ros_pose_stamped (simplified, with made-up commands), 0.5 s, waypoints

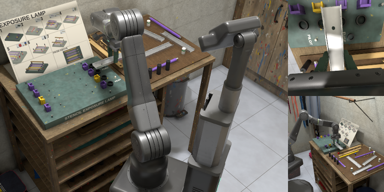R 449 -443 108, 0 0 -100, 88 -48 0, 37. Base. Camera -239 848 1135, 28 -70 -65, -91 -41 5
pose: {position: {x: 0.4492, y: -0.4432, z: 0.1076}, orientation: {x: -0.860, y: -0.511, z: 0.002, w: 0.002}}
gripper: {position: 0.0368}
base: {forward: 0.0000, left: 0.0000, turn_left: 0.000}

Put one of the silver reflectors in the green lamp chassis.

pose: {position: {x: 0.5915, y: -0.3039, z: 0.1067}, orientation: {x: -0.862, y: -0.507, z: 0.002, w: 0.002}}
gripper: {position: 0.0272}
